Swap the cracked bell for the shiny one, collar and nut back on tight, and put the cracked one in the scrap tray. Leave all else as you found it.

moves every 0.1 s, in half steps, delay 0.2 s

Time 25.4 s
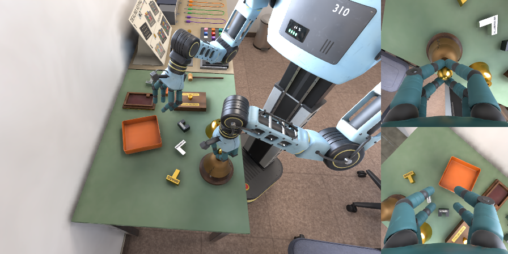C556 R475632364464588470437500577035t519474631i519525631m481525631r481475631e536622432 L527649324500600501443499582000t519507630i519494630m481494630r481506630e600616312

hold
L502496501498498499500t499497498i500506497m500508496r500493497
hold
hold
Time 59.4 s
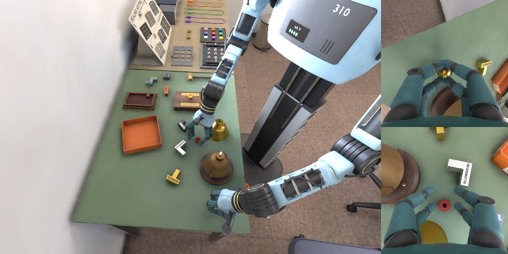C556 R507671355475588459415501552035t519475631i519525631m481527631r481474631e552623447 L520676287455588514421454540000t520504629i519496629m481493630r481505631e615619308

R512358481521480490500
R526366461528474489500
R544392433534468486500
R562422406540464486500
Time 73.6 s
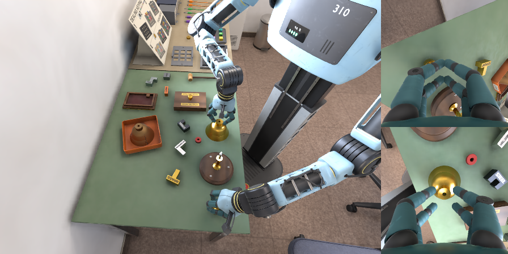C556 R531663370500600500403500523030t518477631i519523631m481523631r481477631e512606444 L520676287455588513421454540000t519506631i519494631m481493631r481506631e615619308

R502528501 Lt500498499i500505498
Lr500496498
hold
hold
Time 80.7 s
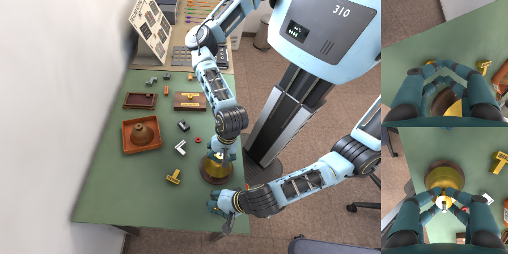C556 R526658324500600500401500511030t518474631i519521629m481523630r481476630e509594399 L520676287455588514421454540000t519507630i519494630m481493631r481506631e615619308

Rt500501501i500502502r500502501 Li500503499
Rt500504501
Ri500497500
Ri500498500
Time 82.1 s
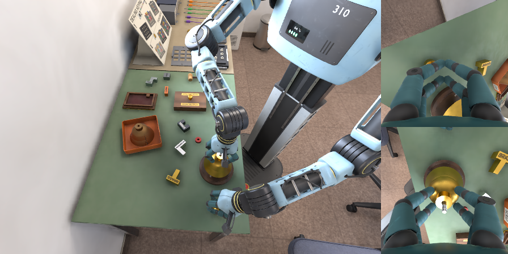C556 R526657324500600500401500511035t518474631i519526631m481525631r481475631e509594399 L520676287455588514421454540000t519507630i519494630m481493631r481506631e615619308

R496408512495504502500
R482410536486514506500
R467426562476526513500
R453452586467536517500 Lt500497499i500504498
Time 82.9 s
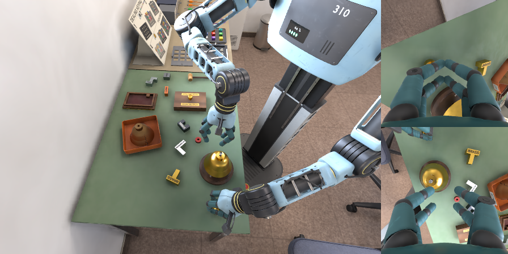C556 R518639338488597480405494531035t518474631i519526631m481525631r481475631e498590423 L520676287455588514421454540000t519507630i519494630m481493631r481506631e615619308

R455560591459534511500e521496651 Lt500498499
R468590569468526506500
R481612547479516505500
R492620525
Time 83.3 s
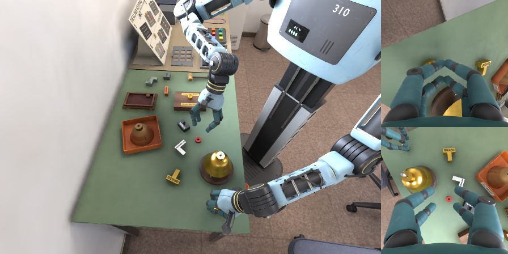C556 R509645352475589462414498552035t518474631i519526631m481525631r481475631e500590448 L520676287455588514421454540000t519507630i519494631m481493631r481506631e615619308

R499616511
R503594504e517528493
R504568502
R504540502
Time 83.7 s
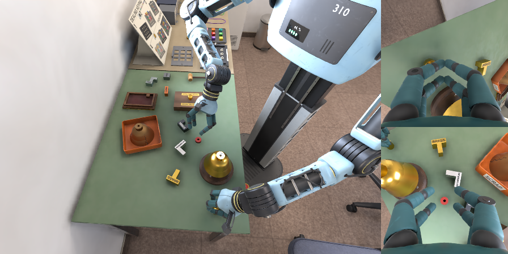C556 R507663356472586458417500556035t518474631i519526631m481525631r481475631e505596451 L520676287455588513421454540000t519507630i519494631m481493631r481506631e615619308

Li500503498
hold
R502502501
hold
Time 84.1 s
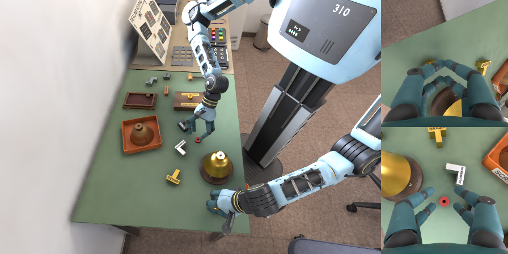C556 R507670356471586458417500556035t518474631i519526631m481525631r481475631e506597450 L520676287455588513421454540000t519507630i519494630m481493631r481506631e615619308

hold
R500514496
R497530492
R498546490
R499552493
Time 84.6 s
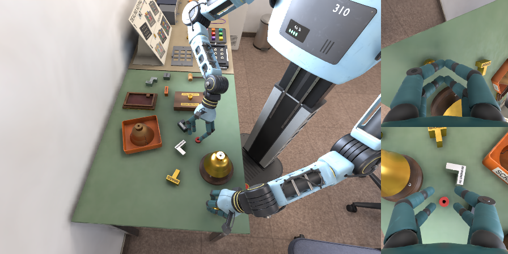C556 R507671356471586458417500556035t518474631i519526631m481525631r481475631e506598449 L520676287455588513421454540000t519507630i519494630m481493631r481506631e615619308

R500546496
R501536498
R502522501
hold
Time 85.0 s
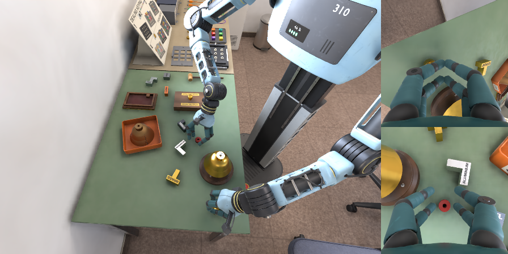C556 R507679355472586458417500556035t518474631i519526631m481525631r481475631e508601446 L520676287455588513421454540000t519507630i519494630m481493631r481506631e615619308

hold
hold
R502500501501500498500t500504500i500495500m500496500r500505500
hold
R500502500t500504500i500495500m500496500r500505500
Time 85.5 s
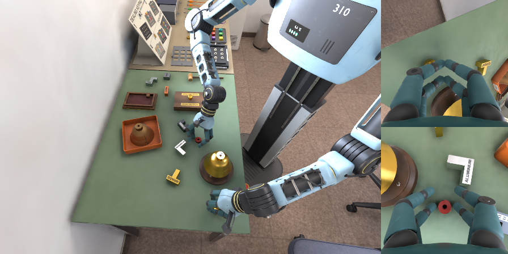C556 R507681355472586458417500556035t518474631i519526631m481525631r481475631e509602446 L520676287455588513421454540000t519507630i519494630m481493631r481506631e615619308

Rt500504500i500496500m500496500r500504500
Rt501500500i500498500m500499500
R500498500t500503499i500493498m500493498r500508498
R499484502t500506498i500489496m500488497r500513496
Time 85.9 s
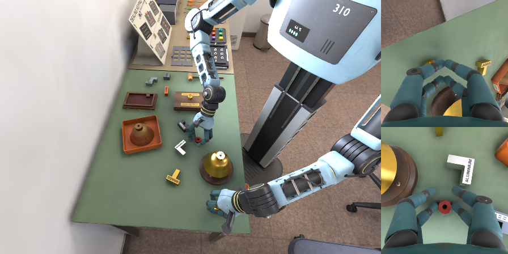C556 R507681355472586458417501556024t518480631i519520631m481522631r481479631e509602446 L520676287455588513421454540000t519507630i519494630m481493631r481506631e615619308

R499462502t500508498i500488496m500487496r500514495e486482506
R502430501e479470512 Li500503499
R502404501i500496499e475464514
R503382499t500495503i500510504m500498501r500500501e471458517
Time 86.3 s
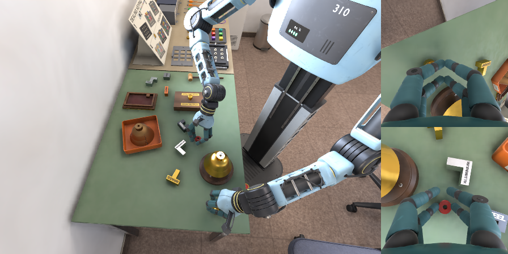C556 R506676355472586458417501556006t519486629i519509627m481520630r481482631e507600447 L520676287455588514421454540000t519507630i519494630m481493631r481506631e615619308

R503370499500498500500e472456515
R506366492500496500500t500495502e473458505
R512370479500494500500m500497500e474464489
R525384459502488501500m500496499e477480462 Lr500497498
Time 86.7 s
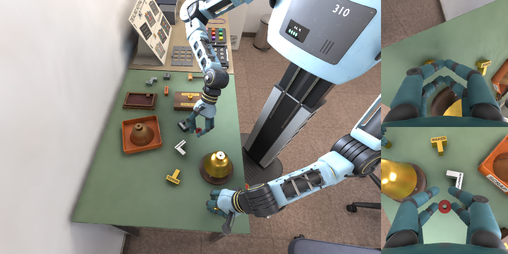C556 R507654354473586457416501555020t519482631i519517631m481520632r481479632e503593450 L520676287455588514421454540000t519507630i519494630m481493631r481506631e615619308

R537404438502484501500r500503499e478492436
R546432420500478500500e485504417
R554458409500476500500m500496499r500504499e492510404
R559480404500474500500e500514400
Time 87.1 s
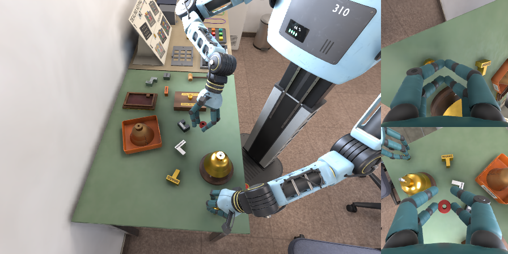C556 R511640346476586456413500549021t519481631i519518631m481520632r481479632e499591442 L520676287455588513421454540000t519507630i519494630m481493631r481506630e615619308

R559492404500474500500r500505498e508516399
R557502408500474500500e513514406
R553508415498476499500m500495498r500505498e517512417
R540520437498482499500r500505498 Li500504499
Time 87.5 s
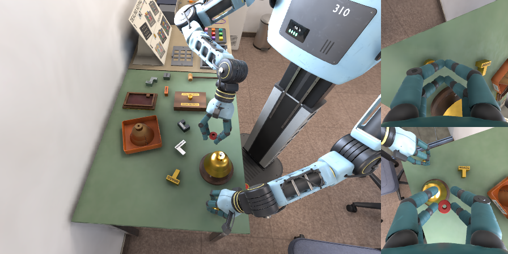C556 R521638328483587453406500534021t519481631i519518631m481520632r481480631e500593426 L520676287455588513421454540000t519507630i519494630m481493630r481506630e615619308

R525528463 Lr500496499
R512526484r500506499
R504516497497498501500
Rm500494499
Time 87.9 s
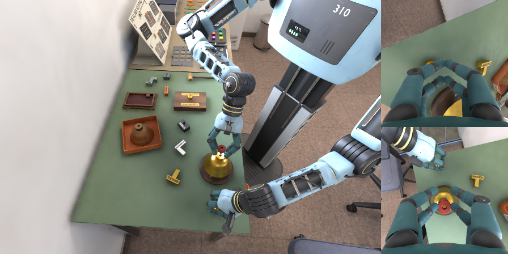C556 R525642321486587452404500528021t519481631i519518631m481520631r481480631e502595418 L520676287455588514421454540000t519507630i519494631m481493631r481506630e615619308

Rm500494498r500507498
hold
hold
R502506501m500493498
R504514500r500507498
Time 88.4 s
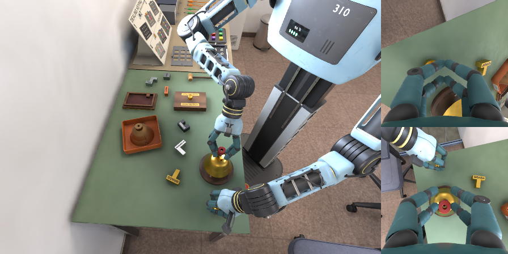C556 R525643321486586451404500528021t519481631i519518631m481520631r481480631e502595418 L520676287455588514421454540000t519507630i519494631m481493631r481506631e615619308

R504522500
R502526501 Li500503498
R501530503m500492498r500508498
R501530503 Lt500499499
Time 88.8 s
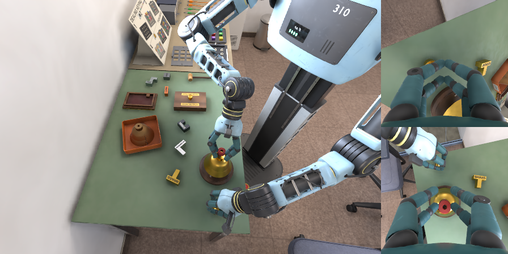C556 R526645321486586451404500528021t519481631i519518631m481520631r481480631e503597418 L520676287455588514421454540000t519507630i519494631m481493631r481506631e615619308

R501522503
R501512503r500508497
Lt500498500i500503499
Rm500491498r500509497
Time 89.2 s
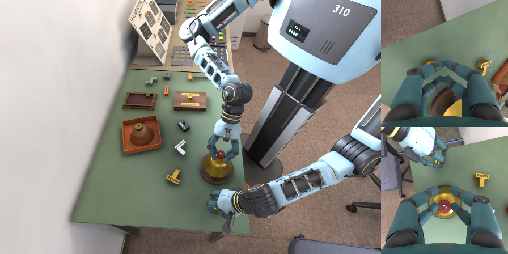C556 R525650321486586451404500528021t519481631i519518631m481520631r481481631e504598419 L520676287455588514421454540000t519507630i519494630m481493631r481506631e615619308

hold
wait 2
R502500501t500494500i500506500m500497498r500503498 L502486501
Rt500493500i500507500m500499498r500501498 L502472501
Rm500500498r500500498 L502464501
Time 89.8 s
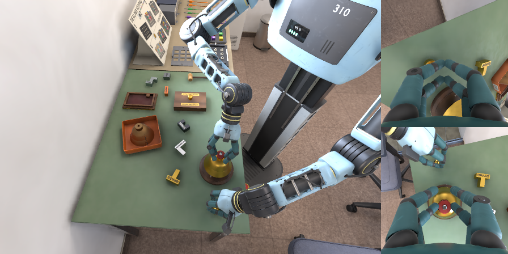C556 R525650321486586451404500528021t519481631i519519631m481519632r481481631e504598419 L520676287455588514421454540000t519507630i519494630m481493631r481506631e615619308

Rm500501499r500499499 L501466503
Rm500501499r500499500 L501476503
Rm500502500r500498500
Rm500503501r500497501 Lt500498499
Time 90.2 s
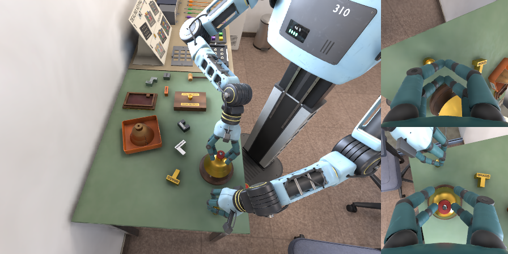C556 R526650321486586451404500528035t519474631i519525631m481521630r481479630e504598419 L520670287455588513421454540000t519507630i519494630m481493631r481506631e616619308

Rm500503501r500496501
Rm500503501
hold
hold
R501478503 Lt500500499i500502499m500501499r500499499
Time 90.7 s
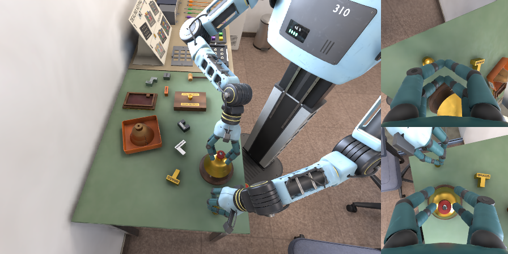C556 R526650321486586451404500528035t519474631i519525631m481525631r481475631e504598419 L520670287455588514421454540000t519507630i519494630m481493631r481506631e616619308

R498454504499502502500e487482496 Lt500508500i500493500m500493500r500508500
R488428512500506500500e479472503 Lt500516501i500484501m500484501r500517501
R471418526502512501500e472466515 Lt500517501i500482501m500482501r500519501
R444430550503520499500e472468542 Lt500511500m500487500
R418454571503528499500e473472567 L501498503498500499500t500504500m500494500r500507500
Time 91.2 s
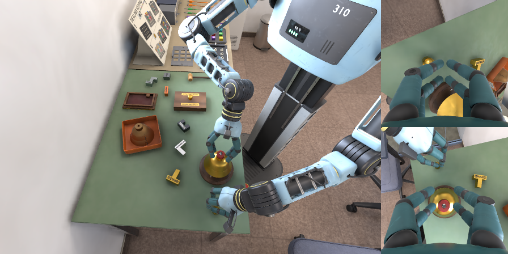C556 R524643322485586451404500530035t519474631i519525631m481525631r481475631e502595419 L520670287455588514421454540016t519518631i519485631m481484631r481515631e616619308

R399474586503536499500e478472585 L501498503494498495500r500502500
R391486593503538499500e483472592 L504498502490494488500
R389490597503540499500e488468592 L505496498484490479500m500501500
R389490597503540499500 L506496496482488469500i500501500r500499500
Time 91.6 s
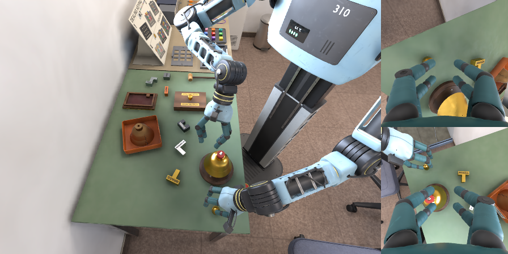C556 R511635333478587455410500544035t519474631i519525631m481525631r481475631e498590432 L520670287456589512420456540033t519525631i519475631m481475631r481525632e616619308

R389490597503540499500 L507496495482486460500
R390490595504540500500 L508496493485484454500t500499500
R395490591504538500500 L507496490492486454500
R405490584504534500500 L507496490500486455500
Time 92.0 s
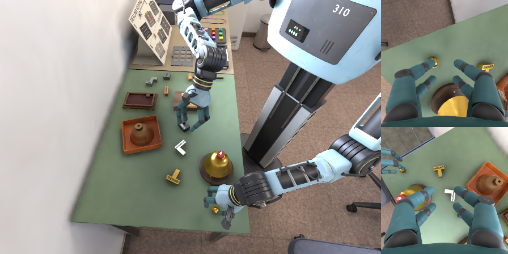C556 R493634349470587461422501562035t519474631i519525631m481525631r481475631e497585447 L521670286472596501411474538032t519525631i519476631m481476631r481525631e609617307

R423492569503528499500 L506496492504490464500
R444494550502520501500e504476533 L507496495504492473500
R468496529500512500500 L505496498504496484500
hold
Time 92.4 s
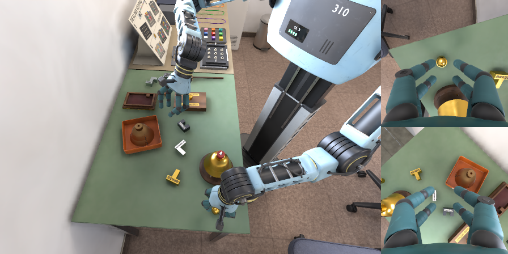C556 R477632363464588469435500576035t519474631i519525631m481525631r481475631e499580456 L522670284497600499405497531031t519524631i519476631m481476631r481524631e598612306

hold
hold
hold
hold
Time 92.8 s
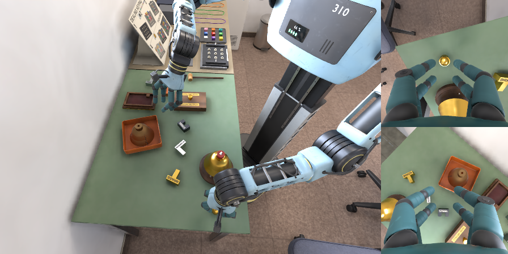C556 R475632364463588470437500578035t519474631i519525631m481525631r481475631e499579457 L523669284500600500405500531031t519524631i519476631m481476631r481524631e596611306

hold
R504498500 L503498499
R505498498
hold
L503500499
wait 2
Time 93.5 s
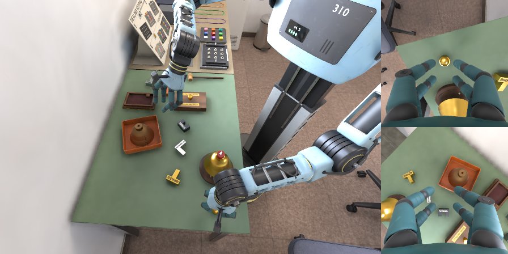C556 R475632364463588470437500578035t519474631i519525631m481525631r481475631e499579457 L523670284500600500405500531031t519524631i519476631m481476631r481524631e596611306

hold
L503518499t500499500i500503499m500503499r500496499
L503536499t500495499i500508498m500508498r500491498
L503554499t500499500i500502500m500502500r500497500
L502560501t500496499i500506499m500506499r500494498
L502556501t500499500i500500501m500501500r500499500
